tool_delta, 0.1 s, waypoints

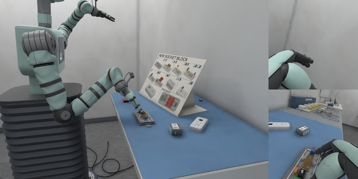R 22 325 819, 53 84 11, 20 -1 -98, 60, tips 13 -9 104, 13 89 104, 5 37 62. L -160 -125 1422, 90 42 -14, -12 -7 -99, 81, tips 13 10 103, 18 -89 104, 3 -89 105. Base. Camera 373, 0 28 96, 100 1 0

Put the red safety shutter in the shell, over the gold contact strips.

R501499498500500500499t500504500i500498501m500500500 L500500500500500500500 B499500500
